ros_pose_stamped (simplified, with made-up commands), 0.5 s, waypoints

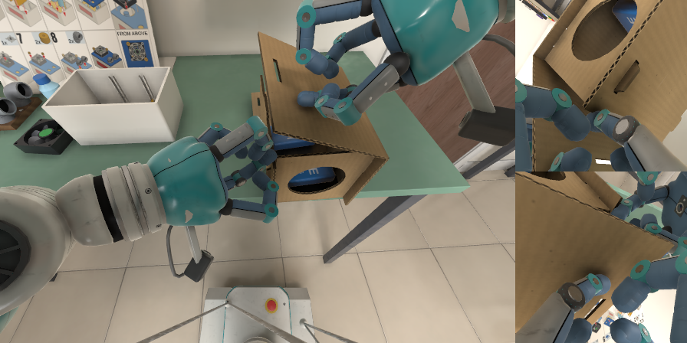R 333 -52 199, 15 68 -72, 15 71 69, 5, tips 0 1 123, 19 0 91, 0 19 91, -19 0 91. L 299 -12 137, 54 -79 -28, -4 31 -95, 0, tips 0 -8 119, 19 0 91, 0 -19 91, -19 0 91. Base. Head 0 54. Camera 147 0 323, 58 0 -81, 0 -100 0
right_pose: {position: {x: 0.3333, y: -0.0519, z: 0.1994}, orientation: {x: 0.097, y: 0.923, z: 0.370, w: 0.042}}
right_gripper: {position: 0.0049}
right_thumb: {thumb_x: 0.0000, thumb_y: 0.0008, thumb_z: 0.1229}
right_index: {index_x: 0.0192, index_y: 0.0000, index_z: 0.0910}
right_middle: {middle_x: 0.0000, middle_y: 0.0191, middle_z: 0.0912}
right_ring: {ring_x: -0.0192, ring_y: 0.0000, ring_z: 0.0912}
left_pose: {position: {x: 0.2987, y: -0.0116, z: 0.1367}, orientation: {x: -0.179, y: 0.781, z: -0.557, w: 0.217}}
left_gripper: {position: 0.0000}
left_thumb: {thumb_x: 0.0000, thumb_y: -0.0080, thumb_z: 0.1189}
left_index: {index_x: 0.0192, index_y: 0.0000, index_z: 0.0911}
left_middle: {middle_x: 0.0000, middle_y: -0.0194, middle_z: 0.0906}
left_ring: {ring_x: -0.0193, ring_y: 0.0000, ring_z: 0.0906}
base: {forward: 0.0000, left: 0.0000, turn_left: 0.000}
head: {pan: 0.001, tilt: 0.949}

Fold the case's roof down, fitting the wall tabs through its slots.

right_pose: {position: {x: 0.3337, y: -0.0416, z: 0.1793}, orientation: {x: 0.108, y: 0.939, z: 0.325, w: 0.037}}
right_gripper: {position: 0.0080}
right_thumb: {thumb_x: 0.0000, thumb_y: -0.0026, thumb_z: 0.1241}
right_index: {index_x: 0.0198, index_y: 0.0000, index_z: 0.0909}
right_middle: {middle_x: 0.0000, middle_y: 0.0190, middle_z: 0.0912}
right_ring: {ring_x: -0.0193, ring_y: 0.0000, ring_z: 0.0911}
left_pose: {position: {x: 0.2990, y: -0.0094, z: 0.1215}, orientation: {x: -0.178, y: 0.791, z: -0.546, w: 0.210}}
left_gripper: {position: 0.0421}
left_thumb: {thumb_x: 0.0000, thumb_y: 0.0360, thumb_z: 0.1322}
left_index: {index_x: 0.0185, index_y: 0.0000, index_z: 0.0919}
left_middle: {middle_x: 0.0000, middle_y: -0.0196, middle_z: 0.0914}
left_ring: {ring_x: -0.0191, ring_y: 0.0000, ring_z: 0.0910}
base: {forward: 0.0001, left: 0.0000, turn_left: 0.000}
head: {pan: 0.003, tilt: 0.949}
